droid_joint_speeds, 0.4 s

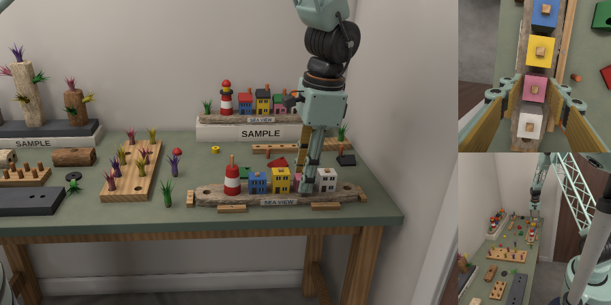R joints 15 48 102 4 35 -153, 771 -189 60, -6 6 -100, 73 69 0, 46. Torso joints 144. Base. Camera 55 -567 544, 67 58 -46, 66 -76 -1

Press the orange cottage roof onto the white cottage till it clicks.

[0.00, -0.05, 0.00, -0.01, 0.05, 0.01, 0.68, 0.000, 0.000, 0.000, 0.000]
